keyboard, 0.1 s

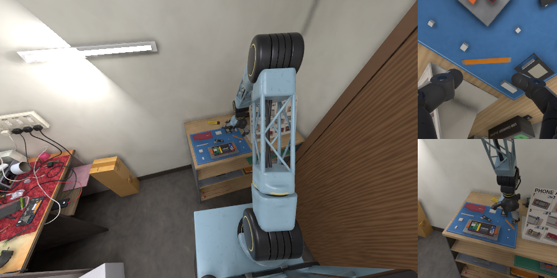R 224 772 746, 12 98 16, -80 0 59, 70, tips 0 -47 174, 30 124 157, 0 46 176, -30 125 157. Camera 851, 0 75 66, 100 0 0

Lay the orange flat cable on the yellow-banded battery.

> d2 f7 w2 q2 x1
